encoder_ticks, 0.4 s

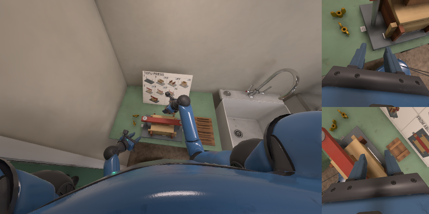R joints -5 1 117 18 -95 146, 500 -109 183, 35 34 -87, 70 -72 0, 44. L joints 7 -33 124 36 -61 123, 350 132 107, 55 -45 -70, -64 -76 -1, 44. Torso joints 758. Base. Camera 98 -10 870, 53 -7 -85, -14 -99 0
1988,2065,3377,2252,970,3711,44,2126,1667,3457,2459,1353,3452,44,758,0,0,2048

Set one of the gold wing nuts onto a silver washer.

1917,2172,3165,2318,1075,3592,44,2127,1667,3457,2460,1352,3451,44,758,0,0,2048
